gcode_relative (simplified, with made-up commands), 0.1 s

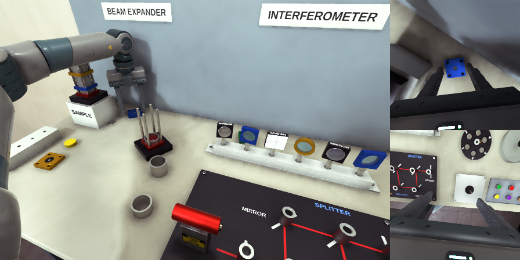R 365 -373 240, 0 0 -100, 0 -100 0, 128. L 665 533 22, 4 4 -100, 69 -72 0, 68. Base. Head 23 35. Camera 135 35 396, 76 32 -57, 39 -92 0

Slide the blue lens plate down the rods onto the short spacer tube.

G4 P0
